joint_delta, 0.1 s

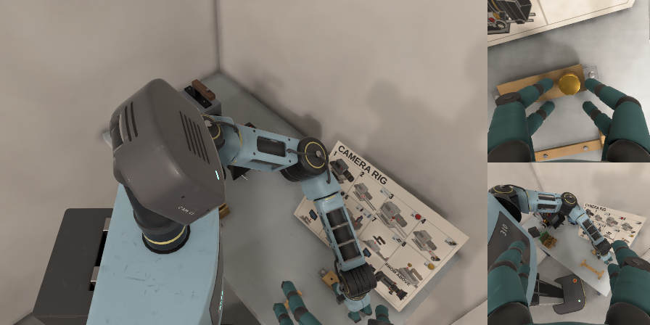R joints 47 60 -1 138 129 -81 95, 281 -107 587, 4 84 -54, 96 -18 -22, 112, tips 19 -66 131, 19 66 131, -19 66 131, -19 -66 131. L joints 63 18 -109 74 -123 59 8, 467 91 28, 16 8 -98, 43 -90 0, 40, tips 19 28 131, 19 -28 131, -19 -28 131, -19 28 132. Torso joints 917. Base. Camera 161 -267 1113, 1 62 -78, 100 -1 0

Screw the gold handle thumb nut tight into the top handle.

L500500500501499500500488t500489500i500511500m500511500r500489499 B500500500
